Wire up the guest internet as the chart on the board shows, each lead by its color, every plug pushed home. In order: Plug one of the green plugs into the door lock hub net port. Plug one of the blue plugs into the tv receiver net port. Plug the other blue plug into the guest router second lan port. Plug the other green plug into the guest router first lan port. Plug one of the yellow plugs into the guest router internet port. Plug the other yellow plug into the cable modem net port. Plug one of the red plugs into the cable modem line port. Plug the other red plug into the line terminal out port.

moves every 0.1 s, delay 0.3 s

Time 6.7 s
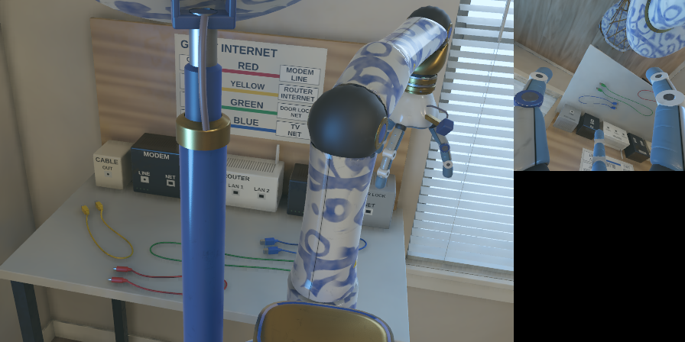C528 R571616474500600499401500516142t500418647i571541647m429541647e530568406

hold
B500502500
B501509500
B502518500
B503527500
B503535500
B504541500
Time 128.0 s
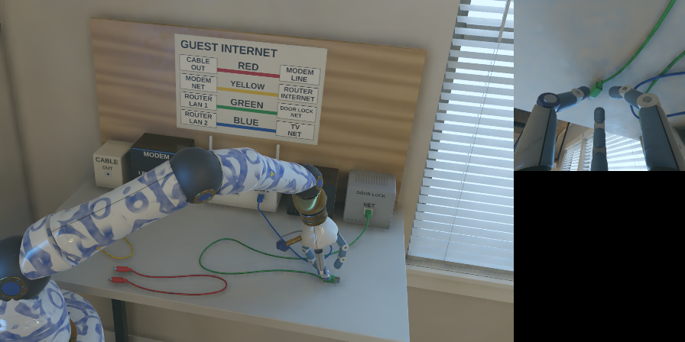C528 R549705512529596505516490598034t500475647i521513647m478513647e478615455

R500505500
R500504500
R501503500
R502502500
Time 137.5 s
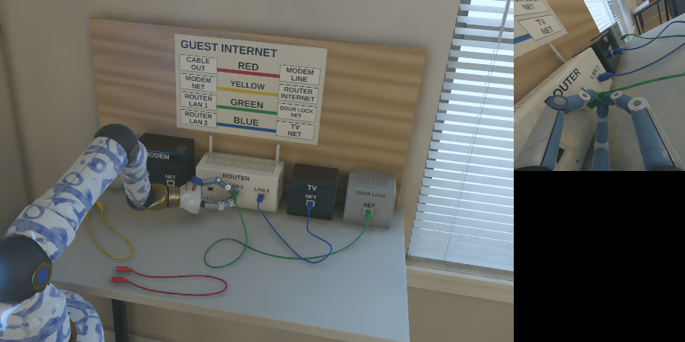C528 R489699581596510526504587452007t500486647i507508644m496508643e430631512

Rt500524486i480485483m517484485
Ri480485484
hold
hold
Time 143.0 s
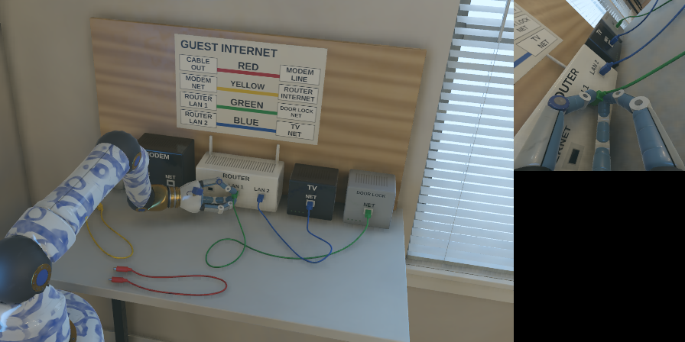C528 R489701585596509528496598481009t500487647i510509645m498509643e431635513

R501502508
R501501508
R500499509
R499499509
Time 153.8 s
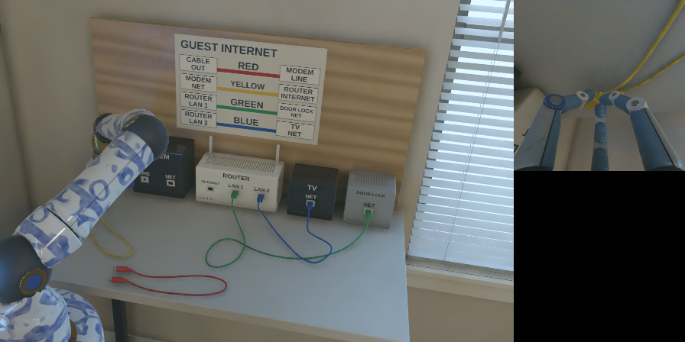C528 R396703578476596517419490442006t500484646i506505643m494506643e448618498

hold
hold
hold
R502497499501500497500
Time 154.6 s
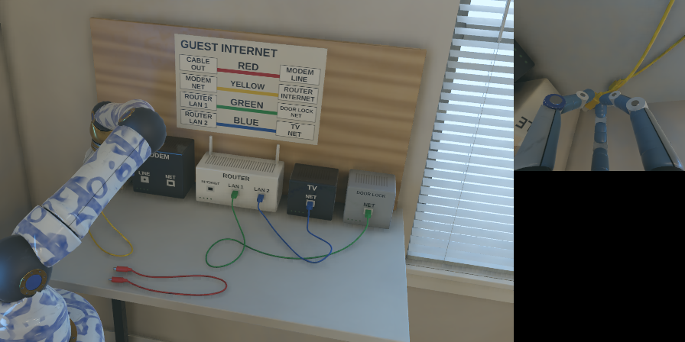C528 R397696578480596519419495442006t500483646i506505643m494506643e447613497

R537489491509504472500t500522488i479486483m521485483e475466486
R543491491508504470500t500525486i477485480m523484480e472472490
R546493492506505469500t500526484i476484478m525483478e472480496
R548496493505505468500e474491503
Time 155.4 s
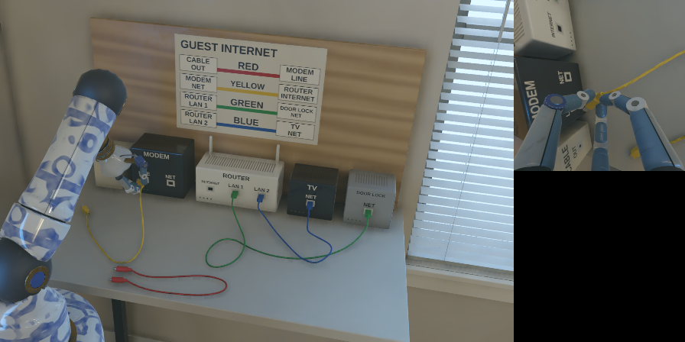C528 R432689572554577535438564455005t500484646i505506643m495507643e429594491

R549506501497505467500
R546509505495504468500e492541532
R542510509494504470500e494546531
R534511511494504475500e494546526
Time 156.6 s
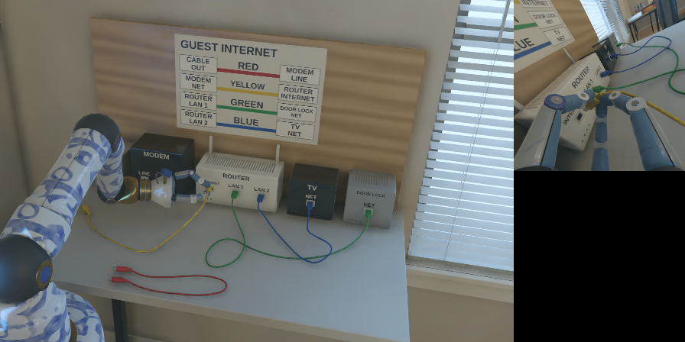C528 R471694577598508521504586449005t500484646i505505643m495507643e420626513

hold
R500500500
R500502501501499501500
R500503503502499501500
R500503504503499501500
R499503504503499501500
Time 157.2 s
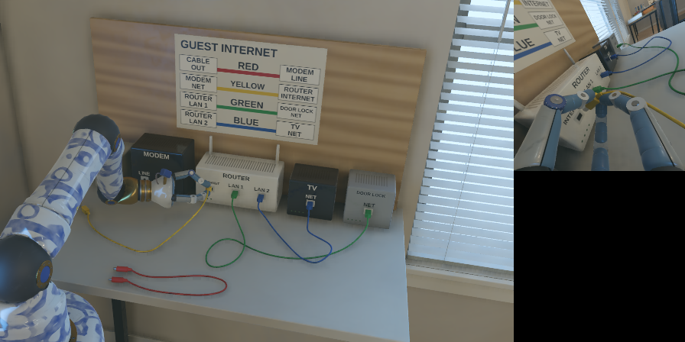C528 R471694577598507521505586449005t500484646i505505643m495507643e420626513

R499503503502498501500
R499504503502498501500
R499504503503498501500
R499503503
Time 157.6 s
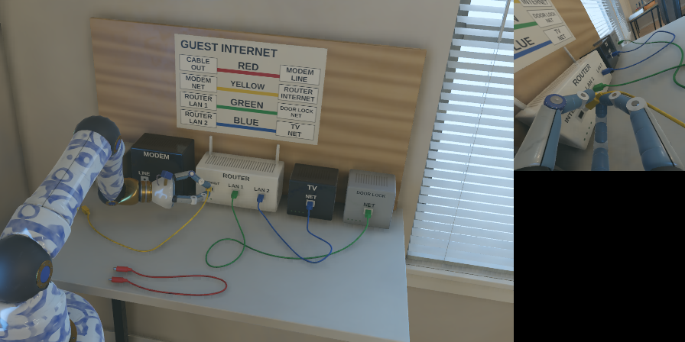C528 R471695579597508523504588452005t500484646i505505643m495507643e420628514

R499503503502499500500
R500504503503499501500
R500504503503498501500
R500503503503498501500
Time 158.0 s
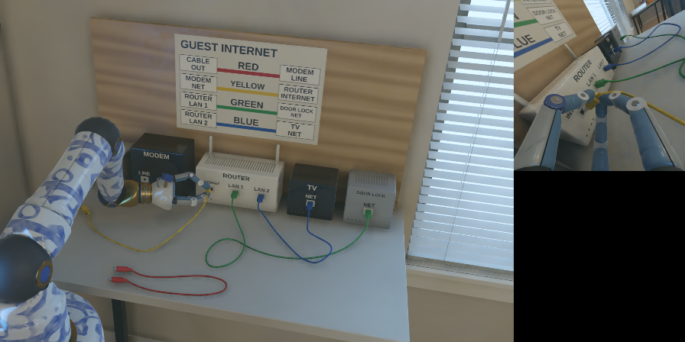C528 R471697580596508525504589455005t500484646i505505643m495507643e420629514

R499503504503498501500
R499503504
R500502503501499500500
R501502502
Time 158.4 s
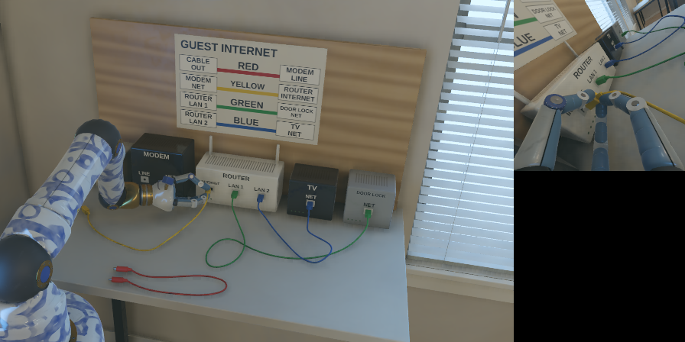C528 R471699582596508528504591459005t500484646i505505643m495507643e420630515

R502502502
hold
R501501501
R502501502
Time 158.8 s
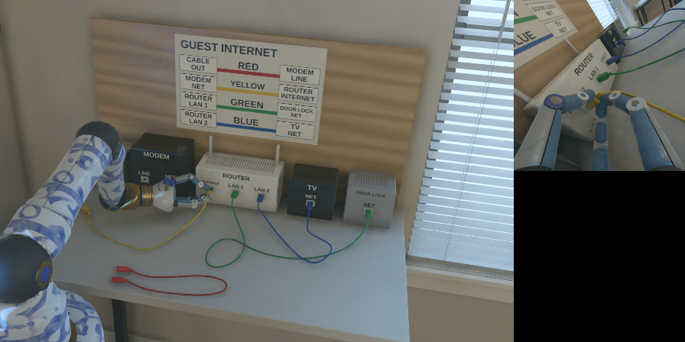C528 R471700583595508529505592461005t500484646i505505643m495507643e420631515

R502501502
R500500500t500521488i481486484m519485484
Rt500522488i479486483m520484483
hold
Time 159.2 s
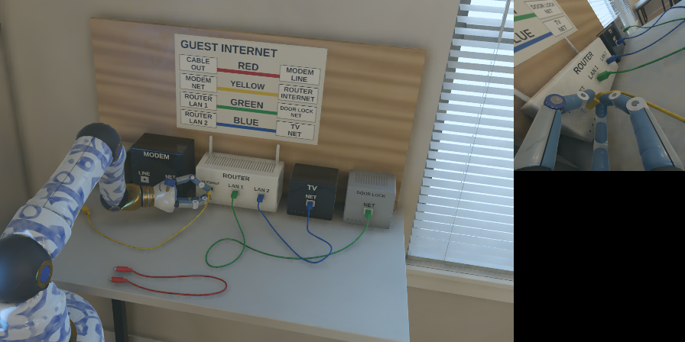C528 R471700584595508529505592461006t500484646i506506643m495507643e420632515

hold
hold
hold
R502498500t500520489i481487485m519486485
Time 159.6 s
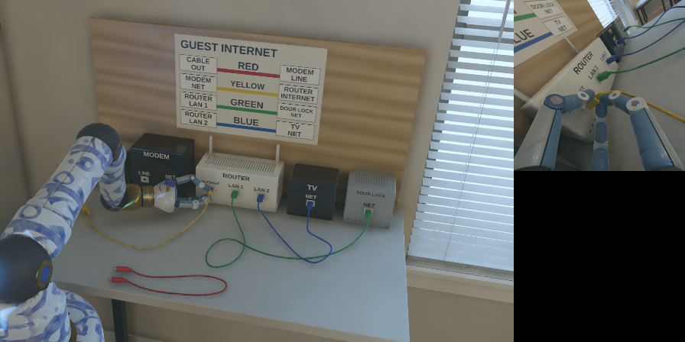C528 R471700584595508529505592461005t500484646i505505643m495507643e420632515

R503496500t500518490i484488487m516487487
R504495500
R503496500
Rt500520490i482487486m518486486
R501499501t500522488i479486483m520484483
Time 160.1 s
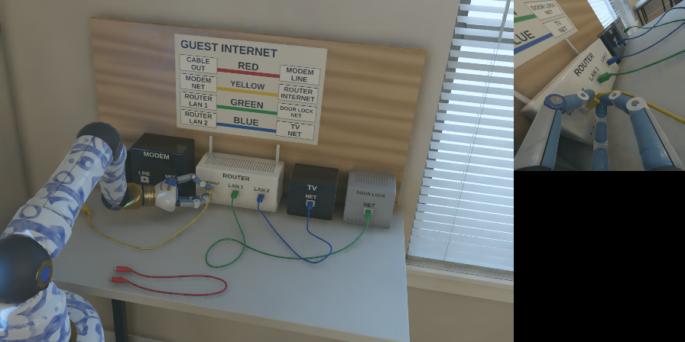C528 R472699584595508529505592461006t500484646i506505643m495507643e421631515

R501499501t500524485i476485479m523483479
Rt500526484i475484478m524482478
hold
Rt500525485
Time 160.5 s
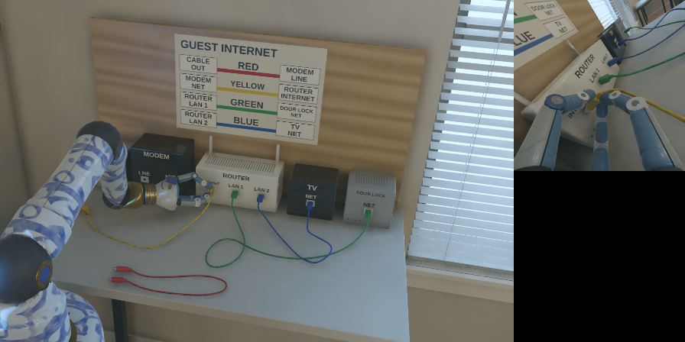C528 R473699584595508529505592460005t500484646i506505643m496507643e421631515

Rt500523487i477485481m521483481
R500500501502500501500t500518490i482488486m517485486
R500500502504501501500t500516492i485490490m513487490
R499501502506501502500t500513494i488491492m510489492
R498502502507500502500t500512494i489492493m509490493
R497503502509500503500t500511495i490493494m507491495
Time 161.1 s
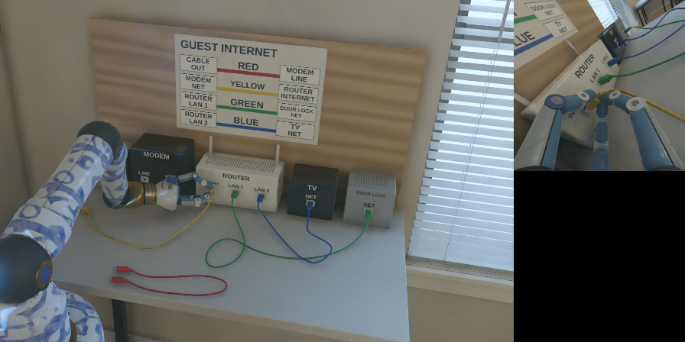C528 R473699584595508529504592462006t500485646i506505644m496508643e421631515

R496504502510501504500t500511495i491494494m506491495
R495505503511500505500t500510495i491494495m505492496
R495505504511500505500i492495495
R495505505510500505500m504493496
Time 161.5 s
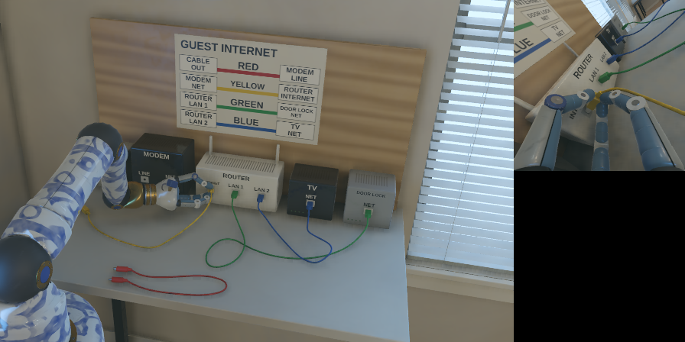C528 R472700584595508529500596473007t500484646i508505644m496507644e421632515

R495504505509500505500t500509496i492495496
R496503504506499504500
hold
hold
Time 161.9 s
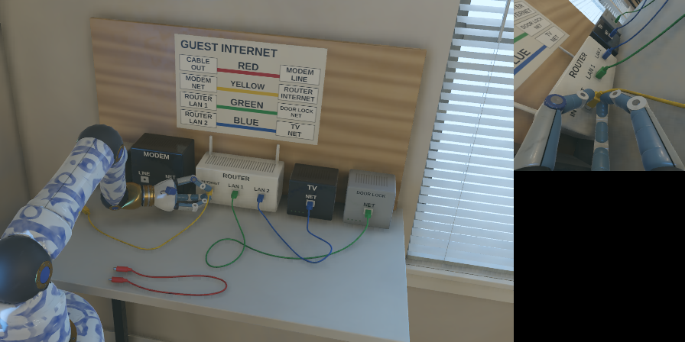C528 R471701585595510529493599488007t500483646i508505644m496507644e421633515

R500500502m505493496
hold
hold
R499500503t500512494i489493493m508491494
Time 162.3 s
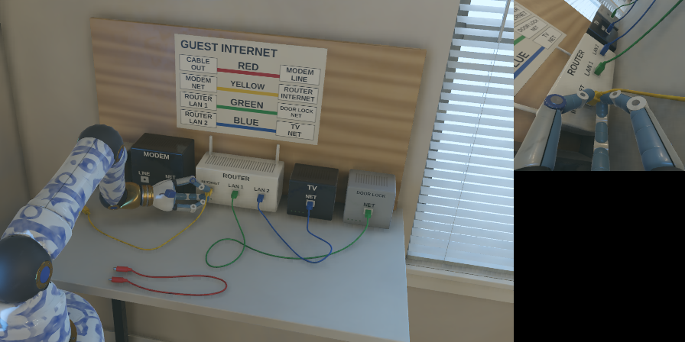C528 R470702586595512530491599492008t500483646i508506645m495508644e421633515

R499500506t500520489i480487485m517485486
R499501507t500527484i473483476m524481477
R499501508i472483476
R499501509t500527484
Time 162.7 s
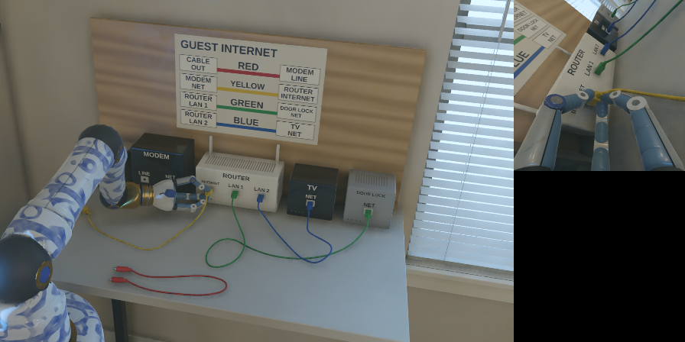C528 R470702586595512530491599492007t500484646i508505645m496507644e421633515

R498501509m523482478
R498501507
R499501508
hold
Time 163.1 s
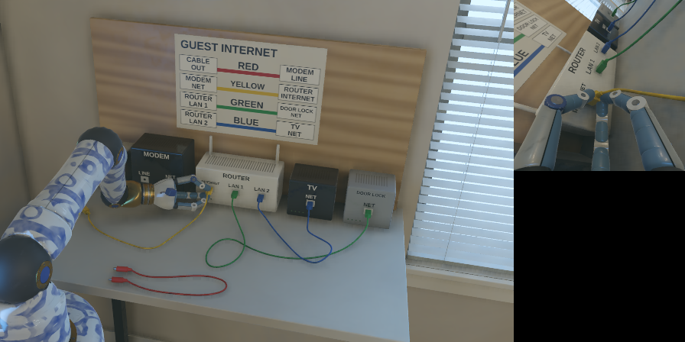C528 R470702588595512529490599492006t500484646i508505645m497507643e420635516

hold
R501501508
R502500508
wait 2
R500501505e504500499
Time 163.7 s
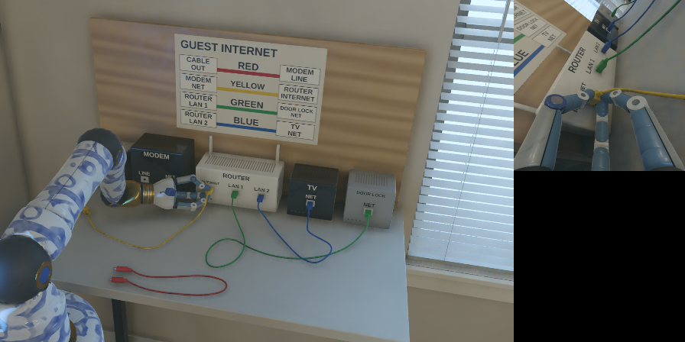C528 R470702588595512529490599492006t500484646i509505645m498507643e420635516

R500501502
R499501500
R499501499499498500500
R499501499
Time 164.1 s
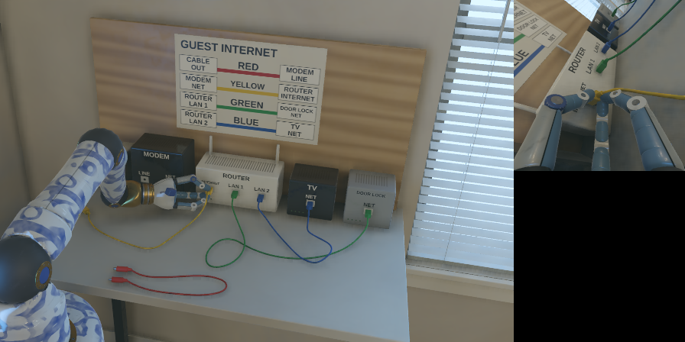C528 R470702588595511529491599492006t500484646i508505645m498507643e421635516

hold
hold
R498500499t500524486i475485480m520484481
Rt500512493i489493491m507492492
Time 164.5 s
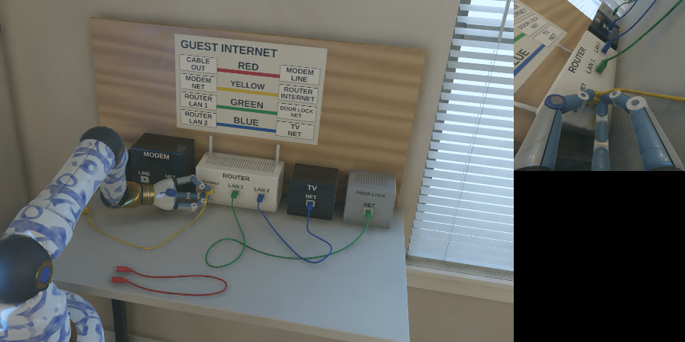C528 R470702587595511530491599491006t500484646i507505644m497507644e421634515

R497500499t500497499i507503500m489503501
R496500498t500492500i514507502m483506503
R494500496t500492500i516508503m482506503
R493499495t500494501i515508503m489504502
R490498494t500498501i511505502m496501501
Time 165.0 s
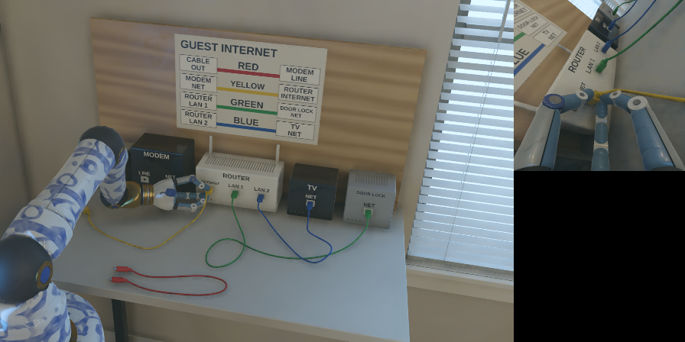C528 R469702587594512531491599491016t500480646i511507644m489509644e421634515

R488498493i507503501
R489498494t500501500
R492499495i499499500
Ri495498500
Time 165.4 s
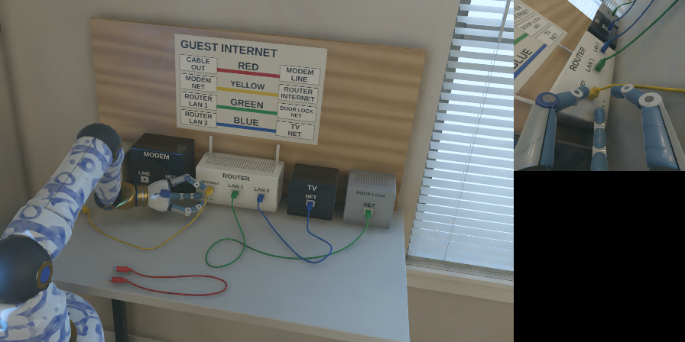C528 R465702585594512531491599491037t500475647i526515647m478512647e419632515

Ri495497500
R500500500i496498500
hold
R499498499
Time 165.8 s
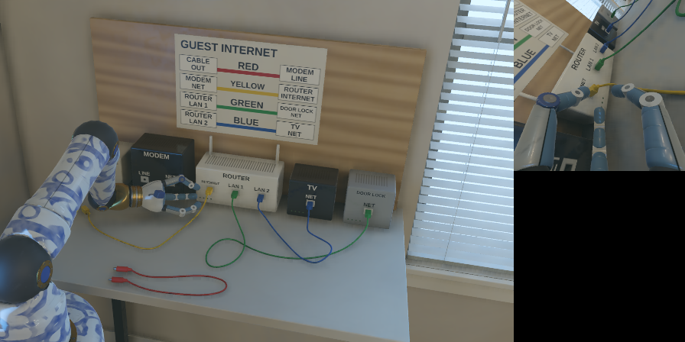C528 R463701583594512531491599491035t500475647i523513647m479512647e419631515

R496494496501499503500
R490488492501498507500
R480481488500496513500e509460484
R470477485500494519500
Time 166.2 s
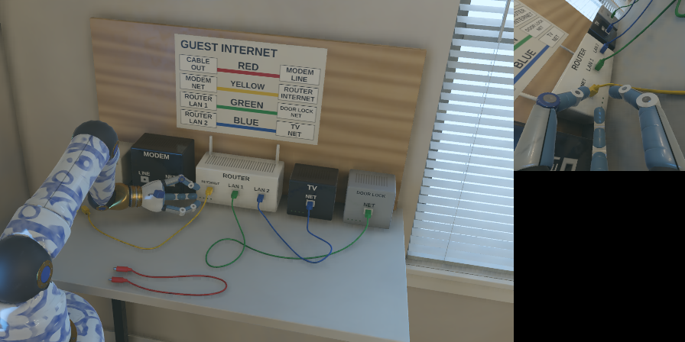C528 R462701583594513532489599492034t500475647i521512647m479512647e419629515

R460476483500492525500
R451478484498490530500
R447483488496490532500e512453461
R446489491495490532500e514466465
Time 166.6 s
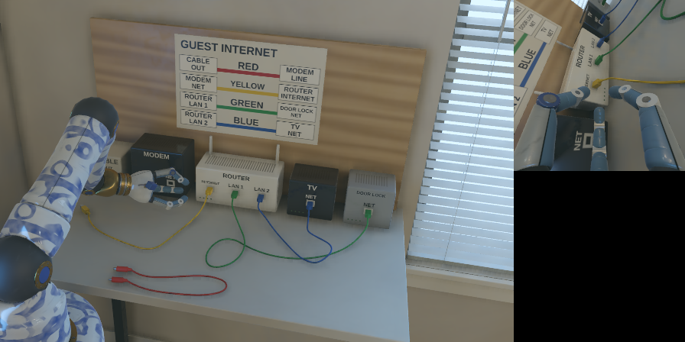C528 R450693577584536540465593490033t500475647i521512647m479512647e422609505

R445495494493490532500e515476471
R445498496491489532500e517486478
R446502499489489532500e521497488
R448505500488489531500e527510497
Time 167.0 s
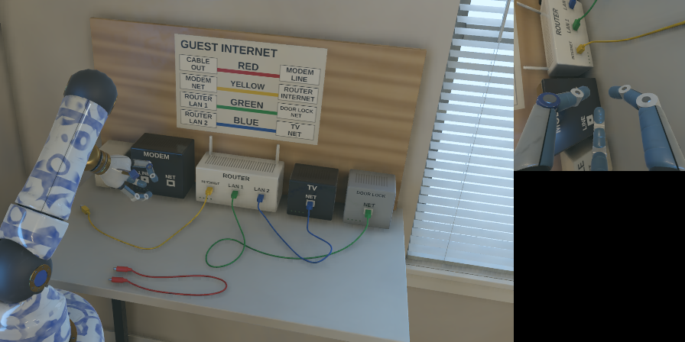C528 R426689573554571546430568477033t500475647i521512647m479512647e427593491

R451510501487489530500
R456514502486489529500
R464516503486490525500
R473516503488492520500
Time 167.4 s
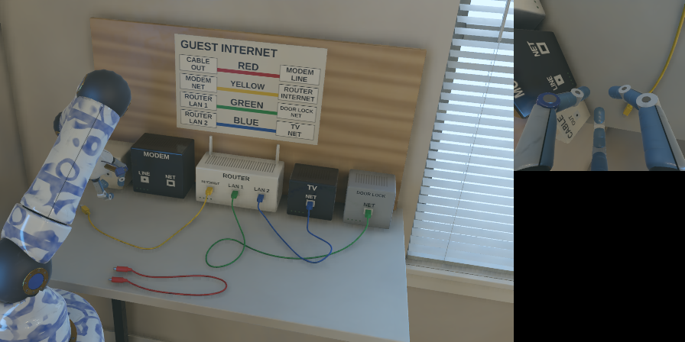C528 R403692572511592537414528457033t500475647i521512647m479512647e436596489

R483513502491495514500
R491509501495497509500
R496505500498498505500
hold
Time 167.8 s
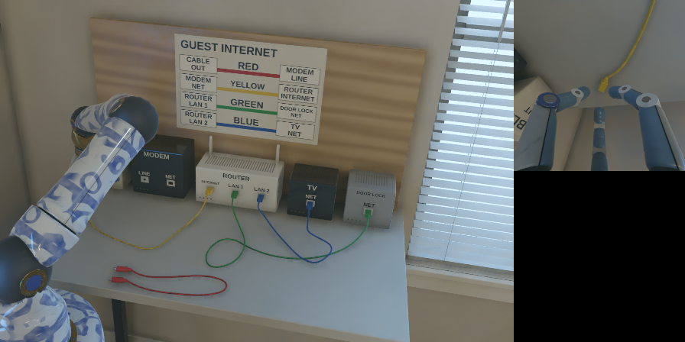C528 R390699572481596520417495445033t500475647i521512647m479512647e445611496

hold
hold
R501501500500499500500
R500504500500498500500
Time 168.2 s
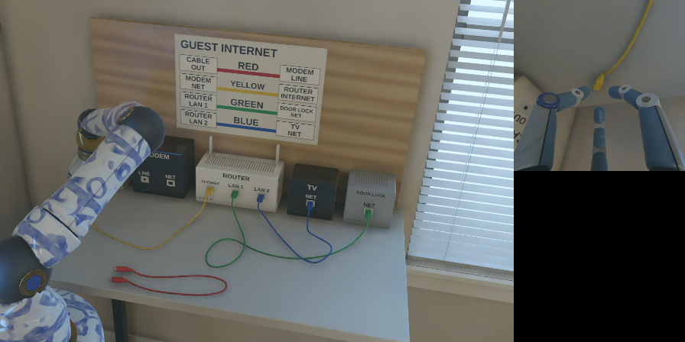C528 R389700572477596518418490444033t500475647i521512647m479512647e447614497

R500505499500497500500
R500506499500496500500
R500505499500496500500
R500505500500497500500
R500505500500497500500
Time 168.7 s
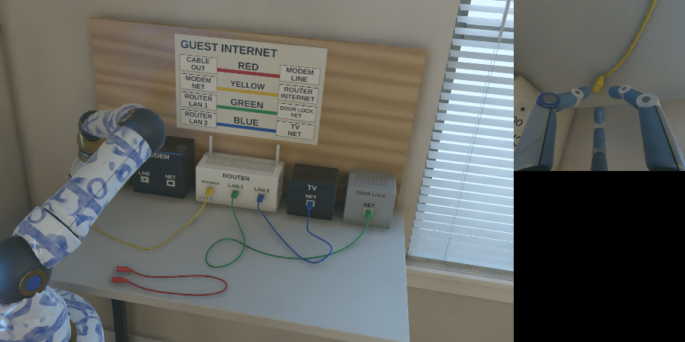C528 R389702572476596517420490441033t500475647i521512647m479512647e448616497

R500506499499496500500
R500506499500496500500
R499505500500497500500
R500505500500497500500
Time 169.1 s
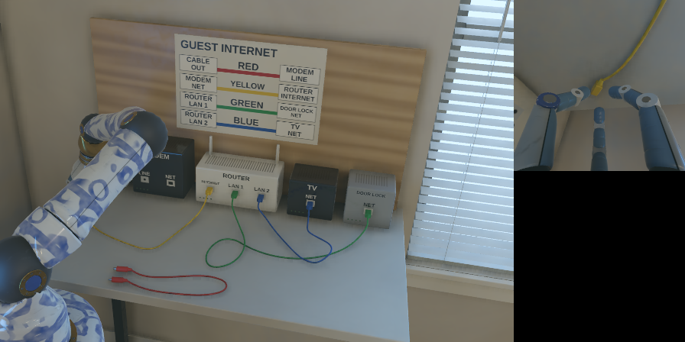C528 R389704572475596515423490437033t500475647i521512647m479512647e448618498

R500506500
R500506500
R500505500
R500504500
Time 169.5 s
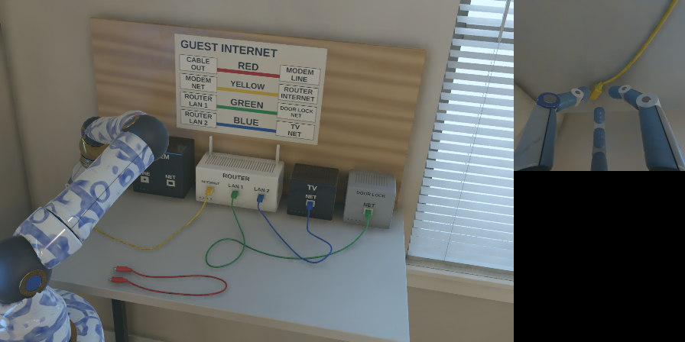C528 R389706572474596514426490433033t500475647i521512647m479512647e449620499

R499503501
R498503501
R498503501
R500500500
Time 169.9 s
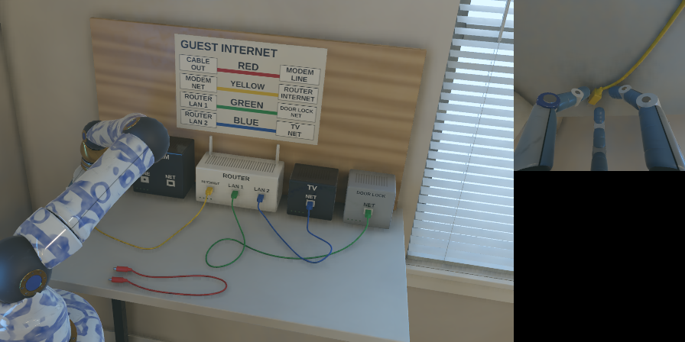C528 R389709572474596514426490433033t500475647i521512647m479512647e448621500

Ri501501500
Ri502501500
hold
hold
